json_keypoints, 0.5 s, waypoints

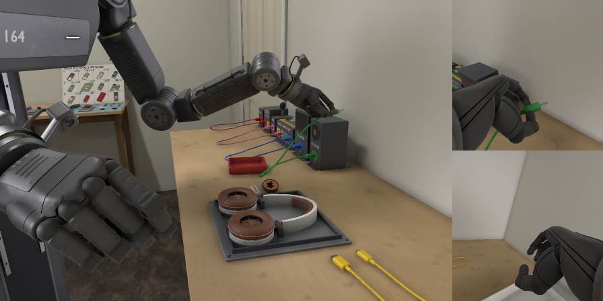R 478 -272 206, 62 24 -75, 76 -42 49, 10, tips 14 23 91, 15 56 91, 5 36 62, -8 34 56, -18 33 50. L 567 392 176, 70 -12 -70, -18 -98 0, 2, tips 15 -28 90, 17 -46 92, 6 -38 53, -8 -36 47, -18 -35 43. Base. Camera 603 -460 343, -33 90 -29, 94 34 -4
{"right": {"points": [403.9, -300.5, 295.2, 466.6, -265.0, 198.1, 489.8, -278.0, 213.1], "thumb": [14.3, 23.2, 90.6], "index": [14.7, 56.1, 91.3], "middle": [5.0, 36.4, 62.3], "ring": [-8.3, 34.0, 55.8], "little": [-18.1, 32.6, 50.1]}, "left": {"points": [483.2, 406.9, 260.1, 565.5, 381.4, 175.8, 569.3, 402.6, 175.9], "thumb": [15.4, -27.9, 90.0], "index": [17.2, -46.3, 91.6], "middle": [5.8, -37.6, 52.7], "ring": [-8.3, -35.7, 47.3], "little": [-18.1, -34.6, 42.6]}, "base": [0.0, 0.0, 0.000]}

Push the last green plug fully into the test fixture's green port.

{"right": {"points": [403.8, -300.4, 295.3, 466.6, -265.0, 198.2, 489.7, -277.9, 213.2], "thumb": [14.3, 23.2, 90.5], "index": [14.2, 56.0, 92.1], "middle": [5.0, 36.4, 62.4], "little": [-17.9, 32.5, 50.1]}, "left": {"points": [363.2, 463.6, 289.7, 463.0, 456.2, 222.7, 462.4, 476.2, 222.6], "thumb": [16.4, -38.9, 85.0], "index": [17.8, -36.4, 85.6], "middle": [5.8, -37.7, 53.2], "ring": [-8.5, -35.5, 47.6], "little": [-17.8, -34.7, 42.5]}, "base": [-0.1, 0.1, 0.000]}
